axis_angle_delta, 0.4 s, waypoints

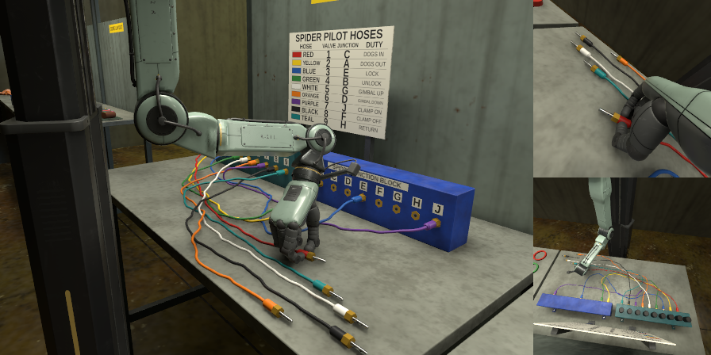R 336 -90 -1, 12 -8 -99, -82 -57 -6, 2, tips 22 39 128, 24 70 130, 8 52 82, -13 49 73. Base. Camera 69 -822 415, 24 93 -29, 97 -25 0

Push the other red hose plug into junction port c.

position: -0.1 0.0 1.1; gripper: 0.0; thumb: 0.1 0.9 -0.3; index: 0.1 -0.9 -0.3; middle: 0.0 0.1 -0.6; ring: 0.0 0.2 -0.5
base: 0.0 0.0 0.0
